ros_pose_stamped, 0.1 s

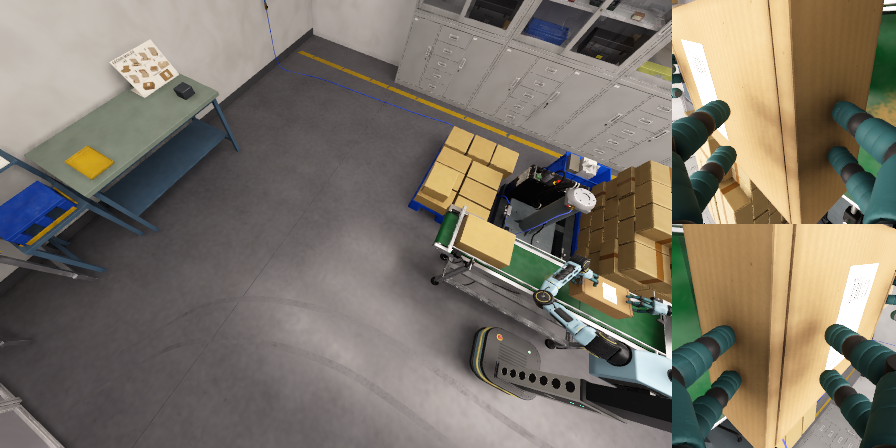R 497 -122 930, 4 75 -66, 4 65 75, 59, tips 18 -40 132, 19 35 131, -19 35 131, -19 -40 131. L 510 131 930, -5 -75 -65, 4 65 -76, 68, tips 18 40 132, 19 -44 131, -19 -44 131, -19 42 132. Base. Camera -461 1459 2295, 39 15 -91, 45 -89 4
right_pose: {position: {x: 0.4967, y: -0.1220, z: 0.9302}, orientation: {x: 0.028, y: 0.909, z: 0.415, w: 0.012}}
right_gripper: {position: 0.0590}
right_thumb: {thumb_x: 0.0182, thumb_y: -0.0400, thumb_z: 0.1318}
right_index: {index_x: 0.0186, index_y: 0.0352, index_z: 0.1315}
right_middle: {middle_x: -0.0186, middle_y: 0.0346, middle_z: 0.1313}
right_ring: {ring_x: -0.0186, ring_y: -0.0404, ring_z: 0.1314}
left_pose: {position: {x: 0.5095, y: 0.1312, z: 0.9298}, orientation: {x: -0.027, y: -0.909, z: 0.416, w: 0.016}}
left_gripper: {position: 0.0676}
left_thumb: {thumb_x: 0.0185, thumb_y: 0.0398, thumb_z: 0.1317}
left_index: {index_x: 0.0186, index_y: -0.0440, index_z: 0.1313}
left_middle: {middle_x: -0.0186, middle_y: -0.0436, middle_z: 0.1313}
left_ring: {ring_x: -0.0186, ring_y: 0.0417, ring_z: 0.1316}
base: {forward: 0.0000, left: 0.0000, turn_left: 0.000}

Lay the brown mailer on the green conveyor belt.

right_pose: {position: {x: 0.5351, y: -0.1188, z: 0.8921}, orientation: {x: 0.030, y: 0.905, z: 0.423, w: 0.013}}
right_gripper: {position: 0.0440}
right_thumb: {thumb_x: 0.0191, thumb_y: -0.0278, thumb_z: 0.1313}
right_index: {index_x: 0.0186, index_y: 0.0349, index_z: 0.1314}
right_middle: {middle_x: -0.0186, middle_y: 0.0342, middle_z: 0.1313}
right_ring: {ring_x: -0.0186, ring_y: -0.0311, ring_z: 0.1311}
left_pose: {position: {x: 0.5466, y: 0.1230, z: 0.8916}, orientation: {x: -0.026, y: -0.905, z: 0.424, w: 0.014}}
left_gripper: {position: 0.0522}
left_thumb: {thumb_x: 0.0184, thumb_y: 0.0287, thumb_z: 0.1314}
left_index: {index_x: 0.0186, index_y: -0.0443, index_z: 0.1313}
left_middle: {middle_x: -0.0186, middle_y: -0.0439, middle_z: 0.1313}
left_ring: {ring_x: -0.0186, ring_y: 0.0352, ring_z: 0.1317}
base: {forward: 0.0000, left: 0.0001, turn_left: 0.000}
